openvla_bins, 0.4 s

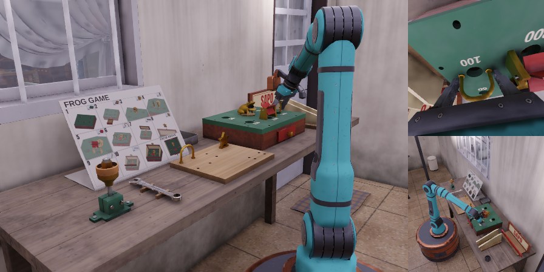R 342 -129 1612, -33 76 56, -68 22 -70, 79. Base. Camera 1224, -3 -96 -28

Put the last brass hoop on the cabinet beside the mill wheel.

142 94 103 128 128 128 183 128 128 128
